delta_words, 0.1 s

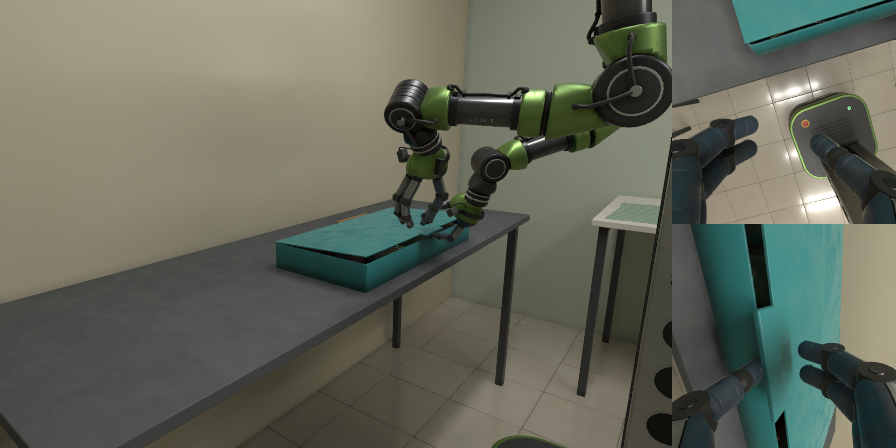R 258 299 1200, -65 55 52, -43 -84 34, 24, tips 0 -21 145, 12 20 147, -12 20 147. L 171 207 921, -10 99 13, 87 2 50, 44, tips 0 31 145, 12 -30 147, -12 -30 147. Base. Camera 399, 0 23 97, 100 0 0

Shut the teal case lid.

R down 12 tipnear 1 tipright 1 close 1t500501500i500500500m500500500 L right 0 open 1t500500500i500499500m500500500 B500500500
